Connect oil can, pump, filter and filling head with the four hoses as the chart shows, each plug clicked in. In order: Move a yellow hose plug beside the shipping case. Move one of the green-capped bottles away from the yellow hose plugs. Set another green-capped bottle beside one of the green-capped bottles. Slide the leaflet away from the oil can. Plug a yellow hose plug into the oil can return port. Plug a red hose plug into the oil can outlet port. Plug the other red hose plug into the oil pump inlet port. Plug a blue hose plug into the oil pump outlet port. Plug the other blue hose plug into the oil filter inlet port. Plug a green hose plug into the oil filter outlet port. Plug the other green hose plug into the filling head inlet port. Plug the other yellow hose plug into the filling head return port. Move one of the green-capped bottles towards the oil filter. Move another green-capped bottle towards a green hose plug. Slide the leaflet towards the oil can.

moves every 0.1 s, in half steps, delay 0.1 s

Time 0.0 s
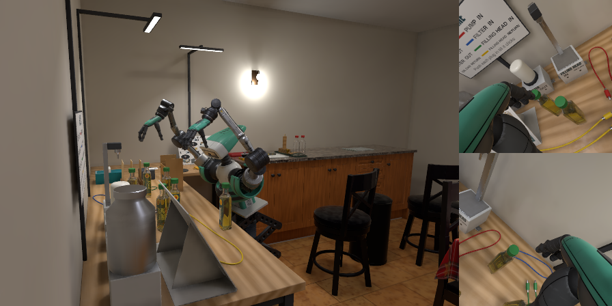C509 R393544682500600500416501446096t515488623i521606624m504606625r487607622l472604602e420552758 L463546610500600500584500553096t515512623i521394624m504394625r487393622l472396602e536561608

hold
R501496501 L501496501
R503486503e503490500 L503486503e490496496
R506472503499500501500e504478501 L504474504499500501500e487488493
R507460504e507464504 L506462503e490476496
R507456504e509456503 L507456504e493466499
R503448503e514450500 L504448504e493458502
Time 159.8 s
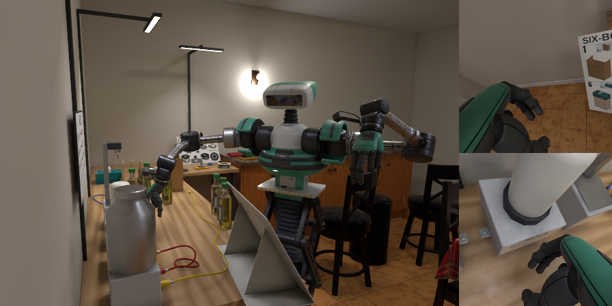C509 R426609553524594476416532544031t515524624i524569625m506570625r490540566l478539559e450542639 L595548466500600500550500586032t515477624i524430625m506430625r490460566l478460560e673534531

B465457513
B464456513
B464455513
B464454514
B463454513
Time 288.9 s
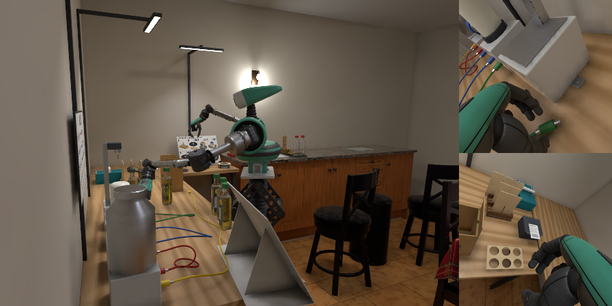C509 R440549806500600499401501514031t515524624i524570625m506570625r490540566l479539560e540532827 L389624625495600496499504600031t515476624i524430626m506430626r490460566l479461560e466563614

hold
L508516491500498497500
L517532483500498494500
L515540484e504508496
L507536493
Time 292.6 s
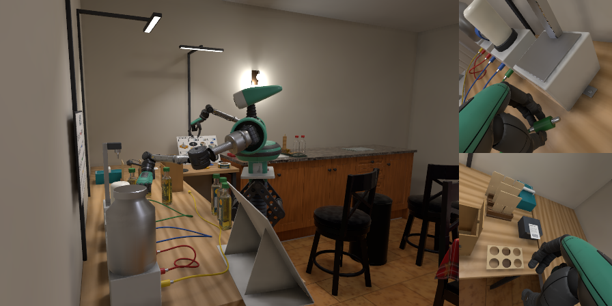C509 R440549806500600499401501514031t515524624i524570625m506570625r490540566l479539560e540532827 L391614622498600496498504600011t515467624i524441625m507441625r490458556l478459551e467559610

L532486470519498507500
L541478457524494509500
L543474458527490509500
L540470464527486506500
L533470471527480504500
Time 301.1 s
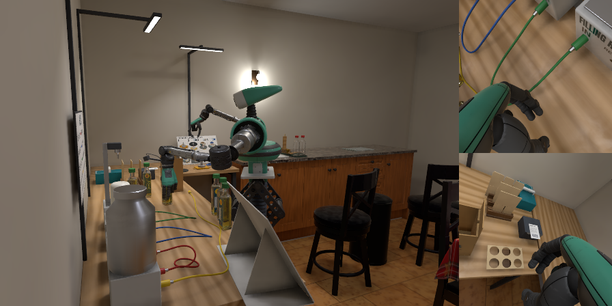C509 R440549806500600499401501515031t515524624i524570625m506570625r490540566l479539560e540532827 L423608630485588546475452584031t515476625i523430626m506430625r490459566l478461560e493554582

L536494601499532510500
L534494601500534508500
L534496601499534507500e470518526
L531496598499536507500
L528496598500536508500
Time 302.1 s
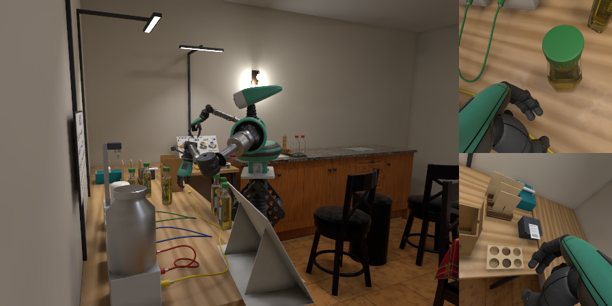C509 R440549806500600499401501515031t515524624i524570625m506570625r490540566l479539560e540532827 L438607679503589546536456582031t515476625i523430626m506430625r490459566l478461560e477566600

L512508578493536507500e463508553
L509510575493536507500
L507510571490536507500
L506512569489536509500
L506516566488534510500
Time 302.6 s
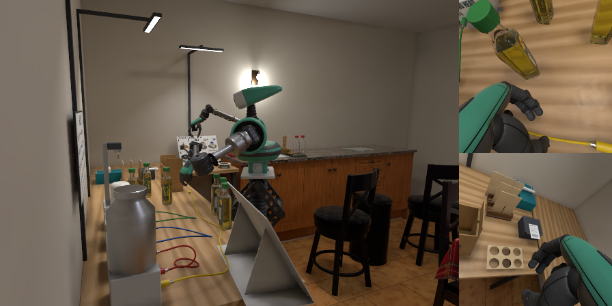C509 R440549806500600499401501515031t515524624i524570625m506570625r490540566l479539560e540532827 L441610697511592537563465570031t515476625i523430626m506430625r490459566l478461560e468568615

L504518565486534512500
L504520562485532513500
L504522559483532515500
L504524556485530516500e482492560
L504526556483528517500
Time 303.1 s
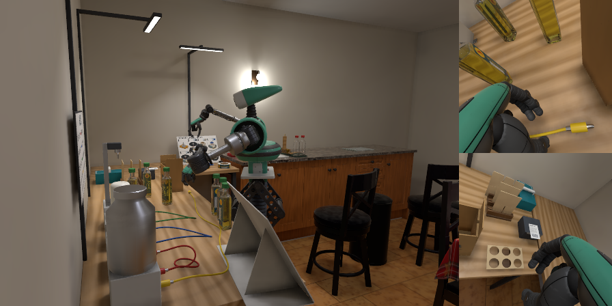C509 R440549806500600499401501515031t515524624i524570625m506570625r490540566l479539560e540532827 L442616714508598519585484550031t515476625i523430626m506430625r490459566l478461560e463568631

L504528556482526519500
L506530555481526520500
L507530551482524522500
L505524538486518517500
hold
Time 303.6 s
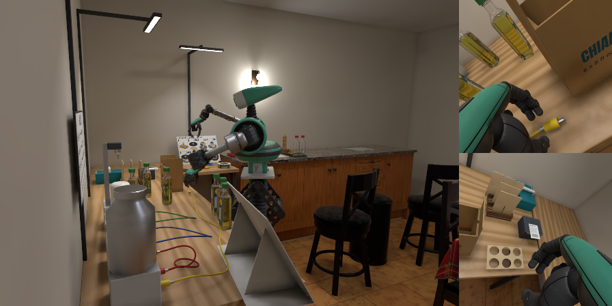C509 R440549806500600499401501515031t515524624i524570625m506570625r490540566l479539560e540532827 L442623725495600504594503534031t515476625i523430626m506430625r490459566l478461560e462567647

L500502503
hold
hold
L493512487499498499500
L487524479496496499500
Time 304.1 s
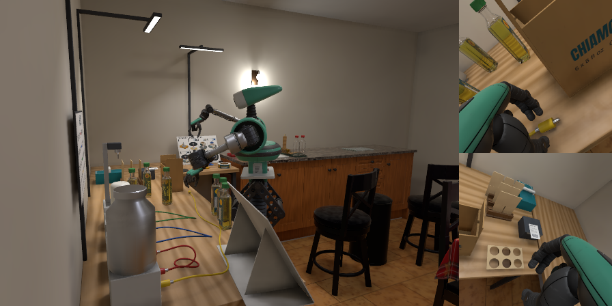C509 R440549806500600499401501514031t515524624i524570625m506570625r490540566l479539560e540532827 L442624724494600503594504534031t515476625i523430626m506430625r490459566l478461560e462568647

L484530479494496497500
L490530488e501502499
L497528494
L500526497
L501522501
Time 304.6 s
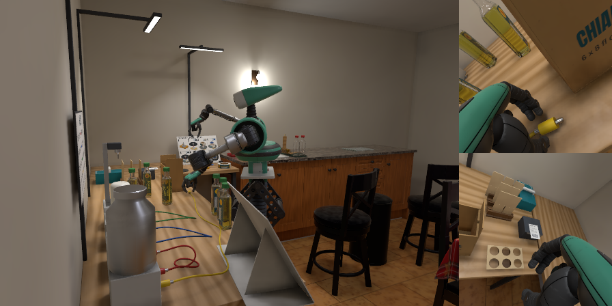C509 R440549806500600499401501515031t515524624i524570625m506570625r490540566l479539560e540532827 L440632721496600501593504535031t515476625i523430626m506430625r490459566l478461560e463569646

L500516500
L500508500
hold
hold
L500502500499504501500
L500498500497506500500t500498500i500504500m500503500
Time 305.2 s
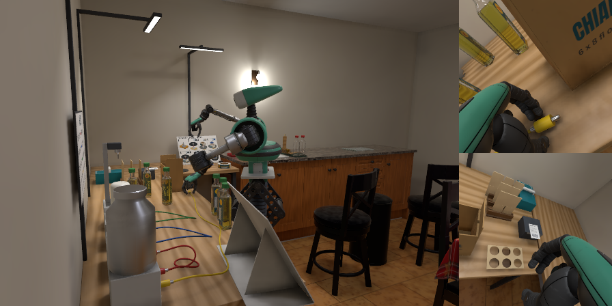C509 R440549806500600499401500515031t515524624i524570625m506570625r490540566l479539560e540532827 L440633721496600501594504535031t515476624i523430626m506430625r490459566l478461560e463570646

Lt500495500i500506500m500505500
L500498500500502500500i500506500m500505500
Lt500495500i500507500m500505500
L500498500t500496500i500507500m500505500
Lt500496500i500507499m500505500
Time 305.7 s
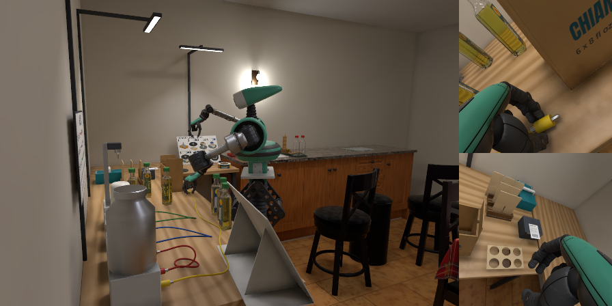C509 R440549806500600499401501515031t515524624i524570625m506570625r490540566l479539560e540532827 L440633721496600501594504532019t515470624i524438626m506436625r490459566l478461560e463569646

Lt500496500m500505500
Lt500501500i500501499m500505500
Lm500505500
Lm500503500
Lt501489497i499504499m500502498l501500499
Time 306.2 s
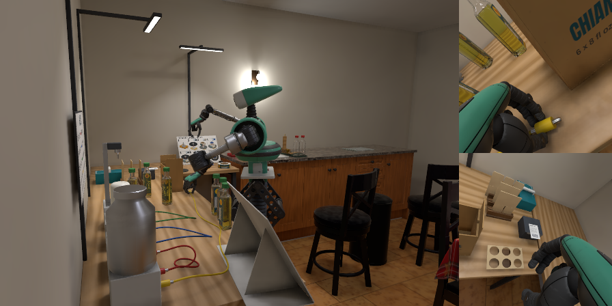C509 R440549806500600499401501514031t515524624i524570625m506570625r490540566l479539560e540532827 L440633721496600501594504533015t515472625i524441625m506443626r490459566l478461560e463569646

Lt502482495i499507498m500504497r500500497l501500497
L500498500t501487497i499505499m500502498
L500492500t501488497i499507498m500505498r500500497
L500484500t501487496i498508497m499506497r500500497l501499497
L500470500t501485496i498509497m499507497
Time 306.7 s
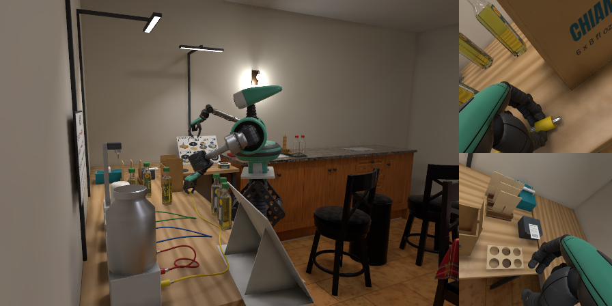C509 R440549806500600499401501514031t515524624i524570625m506570625r490540566l479539560e540532827 L440632721496600501594504532012t515468624i524441626m507442625r490460563l479461557e463569646

L500456500r500500497
L500446500r500500497l500500498e489476497
L500444500t502485495l500500498e489474497
L499442499e489474497
L501446499i499509497r500499498l500499498
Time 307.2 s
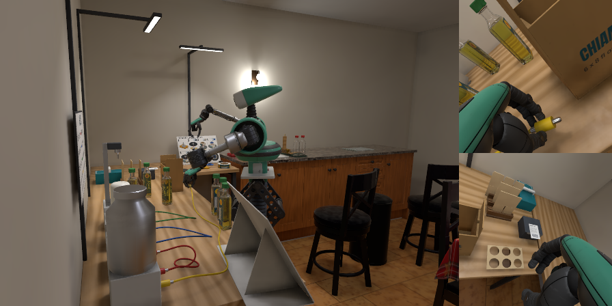C509 R440549806500600499401501514031t515524624i524570625m506570625r490540566l479539560e540532827 L440619721495600501594504533011t514468624i524441626m506442625r490460559l479460553e460564645

L500464500
L500486500
Lt502485496r500499499l500499499
hold
hold
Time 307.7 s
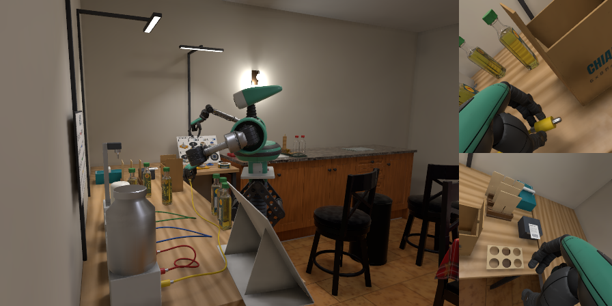C509 R440549806500600499401501515031t515524624i524570625m506570625r490540566l479539560e540532827 L440614721496600501594504533011t514468624i524441626m506442625r490459557l478459551e460562645

L501496482503486494500t502486496r499499499
L499492463507474490500
L497492451508468486500e501498465
L499494449510466484500e496484463
L497492451510466484500t503485495r500499500e495478462
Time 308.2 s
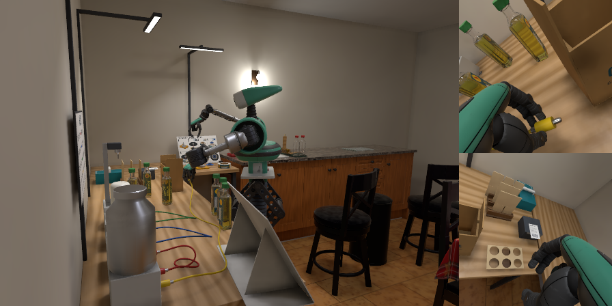C509 R440549806500600499401501514031t515524624i524570625m506570625r490540566l479539560e540532827 L440613714502600505588496548011t514468624i524442626m506442625r490458556l478459551e460562638

L500492453510466484500t503486496e496480460
L499492452508466486500t503484495i498510496m500507497e498478459
L500492448508466486500t502485495e500476453
L499490443510466487500t502483494e503474448
L497492442512466487500t502481494i497511496m499508497e507476443
